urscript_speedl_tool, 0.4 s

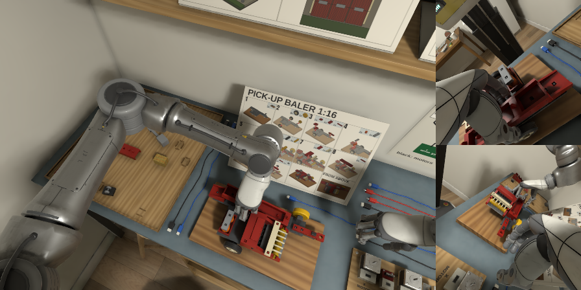R 385 703 155, -1 100 0, -91 -1 41, 40, tips 14 23 134, 25 79 135, 6 79 135, -11 79 131. L 73 755 288, 13 98 13, 41 -17 89, 47, tips 13 -19 134, 25 -82 136, 7 -83 136, -11 -43 71. Base. Camera 852, -2 84 54, 100 2 0

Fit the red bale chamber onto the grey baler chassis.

speedl(in_tool([0.000, 0.000, 0.000, 0.00, 0.00, 0.00]), a=5) # right
rq_move(157) # right
set_thumb([0.000, 0.000, 0.000]) # right
set_index([0.000, 0.000, 0.000]) # right
set_middle([0.000, 0.000, 0.000]) # right
set_ring([0.000, 0.000, 0.000]) # right
speedl(in_tool([0.013, 0.005, -0.020, 0.09, 0.29, 0.04]), a=5) # left
rq_move(139) # left
set_thumb([0.000, 0.000, 0.000]) # left
set_index([0.000, 0.000, 0.000]) # left
set_middle([0.000, 0.000, 0.000]) # left
set_ring([0.000, 0.000, 0.000]) # left
set_base([0.000, 0.000, 0.000])
